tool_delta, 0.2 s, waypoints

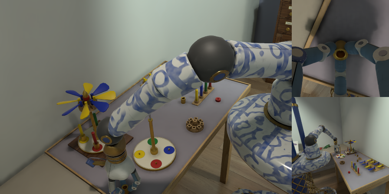R -143 736 525, 1 100 0, 62 0 78, 14, tips 0 -15 145, 14 8 145, -12 7 145. Base. Camera 761, -6 59 81, 99 10 0

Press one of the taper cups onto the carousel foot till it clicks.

R500517485500500500486t500519489i476487484m523486483 B500500500
